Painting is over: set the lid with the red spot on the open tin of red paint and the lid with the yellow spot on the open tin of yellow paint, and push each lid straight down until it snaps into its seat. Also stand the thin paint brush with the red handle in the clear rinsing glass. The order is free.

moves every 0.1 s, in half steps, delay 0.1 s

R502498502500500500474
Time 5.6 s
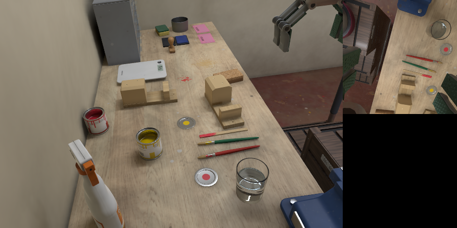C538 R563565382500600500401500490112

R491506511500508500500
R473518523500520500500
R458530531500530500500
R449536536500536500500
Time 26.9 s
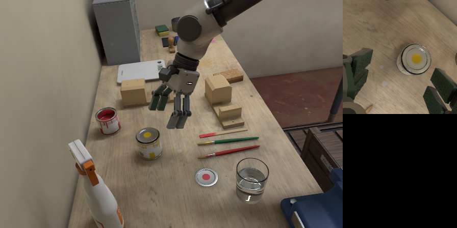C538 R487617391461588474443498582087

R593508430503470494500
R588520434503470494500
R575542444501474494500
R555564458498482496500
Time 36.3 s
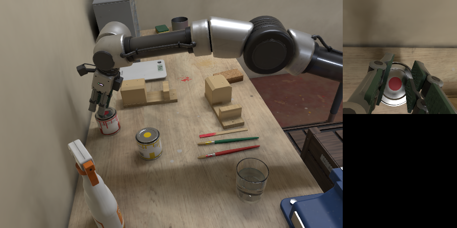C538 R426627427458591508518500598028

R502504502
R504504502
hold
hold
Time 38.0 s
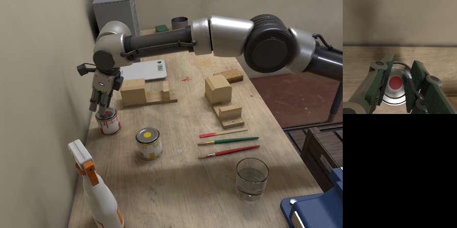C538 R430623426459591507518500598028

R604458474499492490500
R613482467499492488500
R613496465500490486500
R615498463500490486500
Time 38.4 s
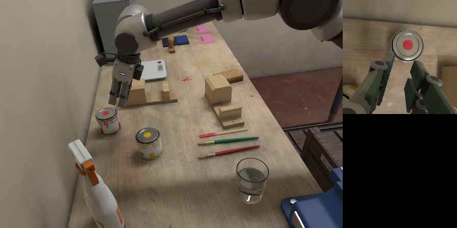C538 R451617420465594505511499599035

R615500465500490484500
R615500463500490484500
R613498463498490484500
R613498463498492484500
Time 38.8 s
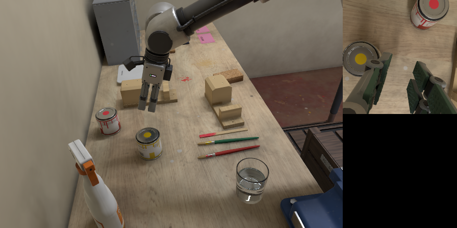C538 R475617412474596503504498600036

R613500463500490484500
R613500463500490484500
R615498463498490484500
R615498465498490484500
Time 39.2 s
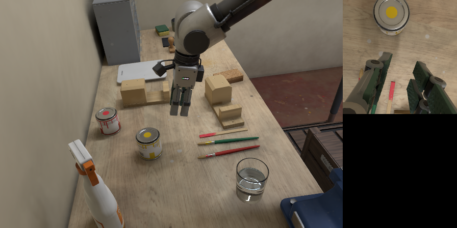C538 R498617404483599501497498600036

R613500463500490484500
R611502463500490484500
R611506463498490484500
R609514467498490486500
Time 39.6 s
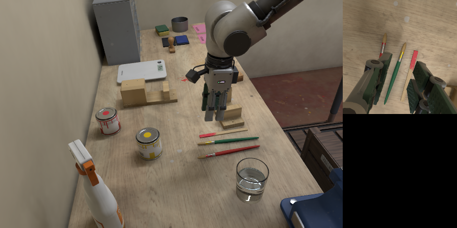C538 R521618397493600500490499599036

R596536469499492488500
R577558475499494488500
R546570485
R519564496
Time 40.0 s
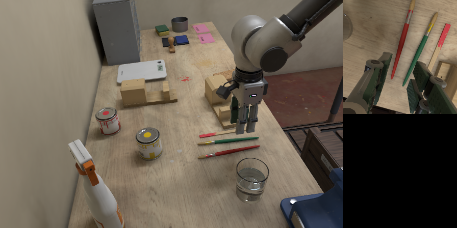C538 R537629391499600500485500599036

R504538500
R502512502
R502498502
hold
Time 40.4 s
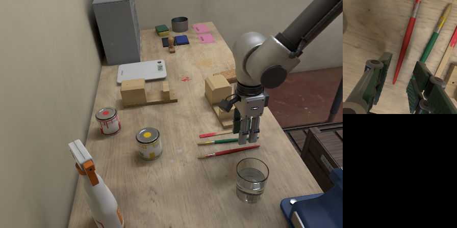C538 R537634391500600500486500599036

hold
hold
R500498502
hold
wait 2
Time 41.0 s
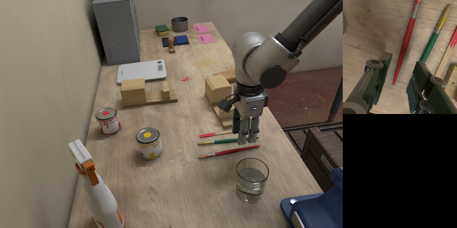C538 R537634391500600500486500599036

R498522504500498500500
R494548503500496500500
R496558502
R500550500
R502536502
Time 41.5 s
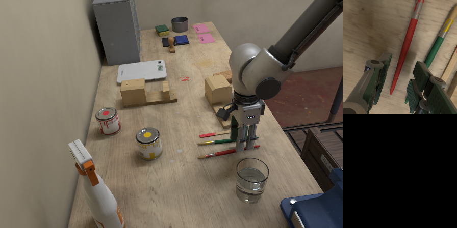C538 R536644391500600500484500599036

R502524502
R502510502
hold
hold
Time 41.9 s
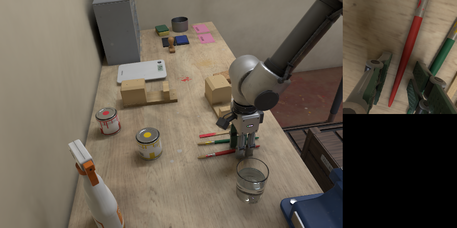C538 R536648391500600500484500599036

R502498502500500500464
hold
hold
hold
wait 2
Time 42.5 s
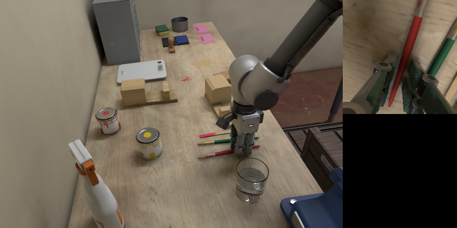C538 R536648391500600500484500599010

hold
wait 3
R502460502
R502420502
R502390498498504498500
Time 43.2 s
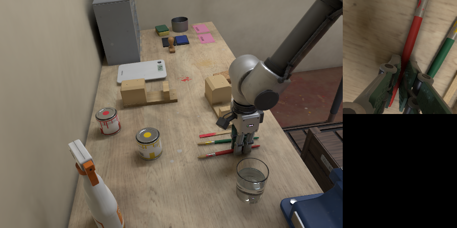C538 R536641391500600500484500599010

R501388492497508492500
R500396484492516483500
R497412477489522477500
R497430471487528472500
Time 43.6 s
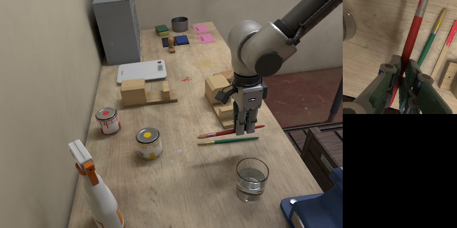C538 R536622389507600496492504600010

R497444471487528472500
R497452471485528472500
R497456471485528472500
R496460469485528472500
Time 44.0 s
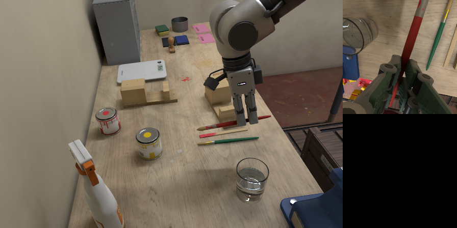C538 R535611382524596485513512598010

R496464469487528472500
R495466471487528472500
R497468471487530474500
R497468471485530474500
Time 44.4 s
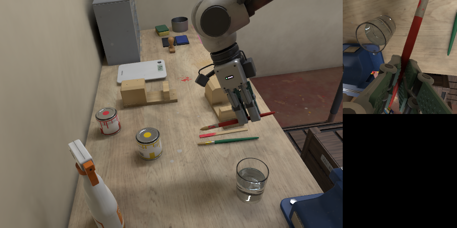C538 R534604376537588471535516592010

R497470471485528472500
R495472471485528472500
R495474471487528472500
R495476471487528474500
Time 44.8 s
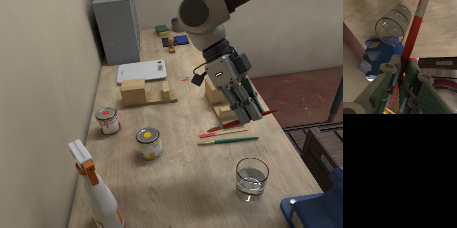C538 R533599369545577455556515581010

R496478469485528474500
R495480471485528474500
R495482471487528474500
R495486471487528474500
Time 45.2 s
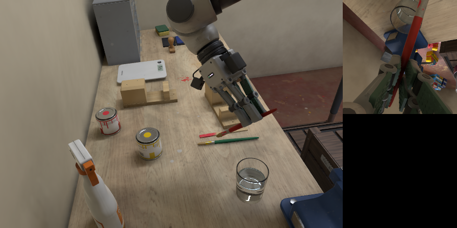C538 R531595362548562437575509565010

R495488471487528474500
R495490473487530474500
R495492473487528474500
R495492471487528474500
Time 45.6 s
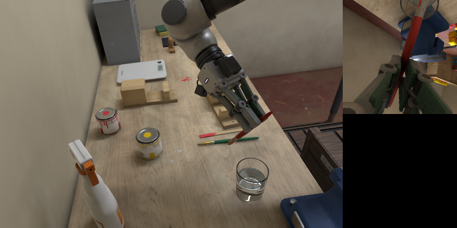C538 R530593356544549425586500550010

R495494471487528474500
R497494471487528474500
R497494473487528474500
R495494477488524478500
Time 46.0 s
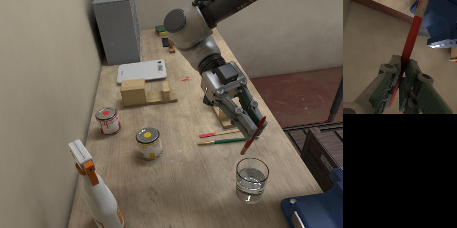C538 R529592349536534413593486533010

R496494483492520483500
hold
R502496498498504498500
hold
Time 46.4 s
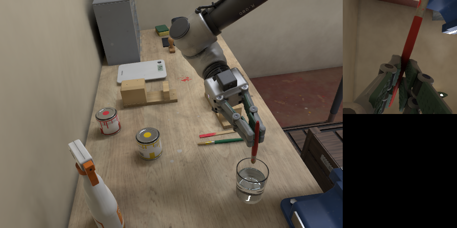C538 R528592346529527408595478523010

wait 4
R504496502
hold
hold
hold
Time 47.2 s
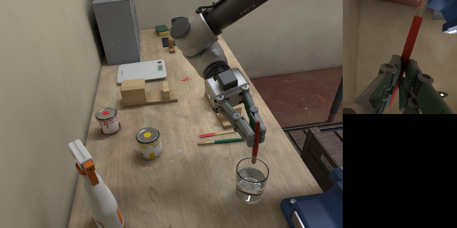C538 R528592346529526408595478523010

R502528504504500498500
R503562506508500497500
R503584506511500495500
R503586506511500493500
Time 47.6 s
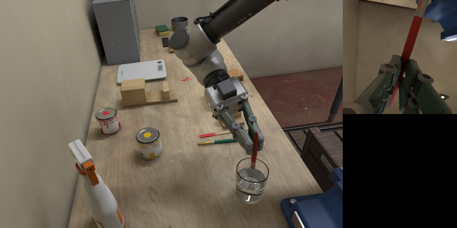C538 R528603347530530409594475522010

R504576504511500495500
R504564504510500497500
R504546504508500499500
R502532504506500499500
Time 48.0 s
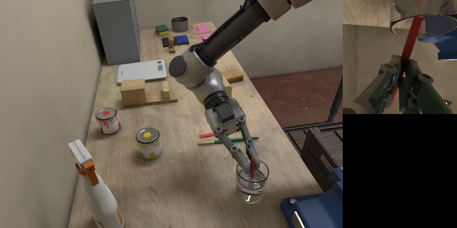C538 R529617347531535411593471521010

R502514504
hold
hold
R502498504500500500526
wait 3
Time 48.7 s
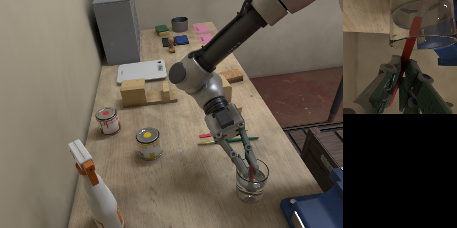C538 R529619347531535412593470520010

hold
hold
hold
hold
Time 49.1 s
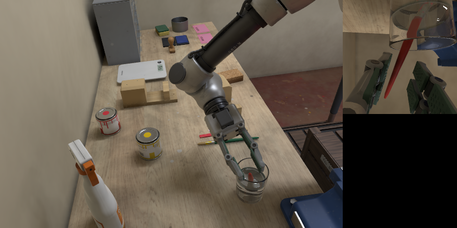C538 R529619347531536412593470520036

R498490514
R490476537
R484458554500500500540
R483444560500500500540
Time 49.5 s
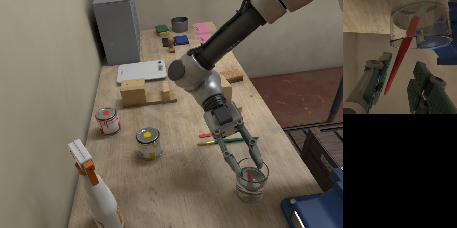C538 R527617352531536412593470520036

R485432557500500500540
R486424551500500500540
R489430541500500500531
R492442531
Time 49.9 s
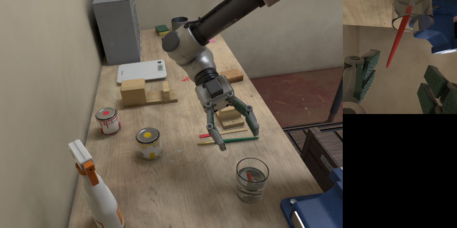C538 R523603363531536412593470520076

R496462520
R499482510
hold
hold
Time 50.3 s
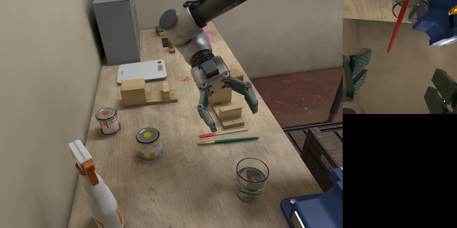C538 R522597366531536412593470520090

hold
hold
hold
R502496502
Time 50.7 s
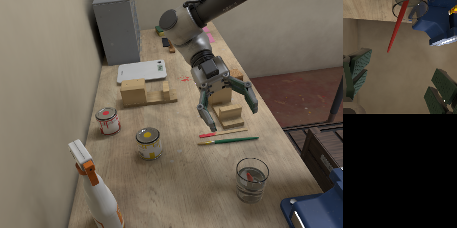C538 R522597366531536412593470520090

hold
hold
hold
hold
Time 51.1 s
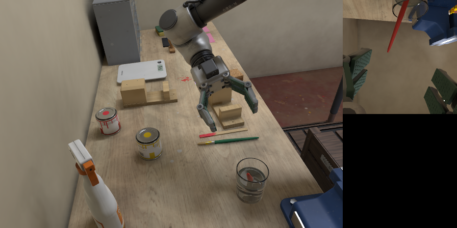C538 R522597366531536412593470520090

done
